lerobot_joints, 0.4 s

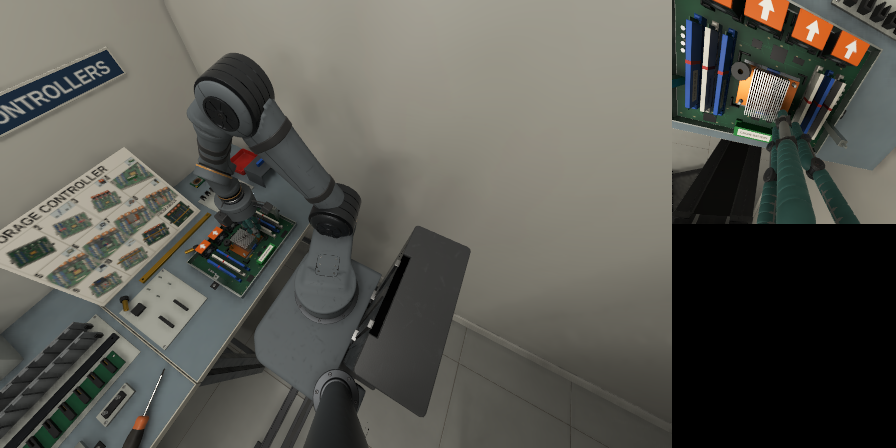R joints 69 -81 25 127 -8 32 -58, 402 -82 68, 0 0 -100, 89 -46 0, 20. Torso joints 790. Base. Camera -27 109 751, 25 -44 -86, -87 -49 0
{"j1.pos": 68.5, "j2.pos": -81.3, "j3.pos": 25.5, "j4.pos": 127.4, "j5.pos": -8.0, "j6.pos": 31.6, "j7.pos": -58.0, "grip.pos": 15, "t1.pos": 790.3, "forward.pos": 0.0, "left.pos": 0.0, "turn_left.pos": 0.0}

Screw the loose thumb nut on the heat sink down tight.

{"j1.pos": 67.9, "j2.pos": -80.5, "j3.pos": 25.3, "j4.pos": 127.9, "j5.pos": -7.7, "j6.pos": 31.2, "j7.pos": -8.5, "grip.pos": 9, "t1.pos": 790.4, "forward.pos": 0.0, "left.pos": 0.0, "turn_left.pos": 0.0}
